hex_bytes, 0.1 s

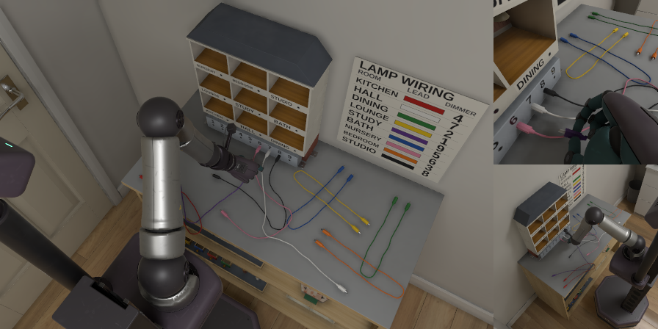R -51 1276 783, 5 85 52, 89 19 -40, 0, tips 18 35 106, 20 56 107, 7 45 63, -10 42 56, -22 42 51. Base. Camera 1327, -4 85 52, 100 5 0

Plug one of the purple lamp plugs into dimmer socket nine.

84C91981F80380E850FFF800800800800800800800800800800800800800800800800800800
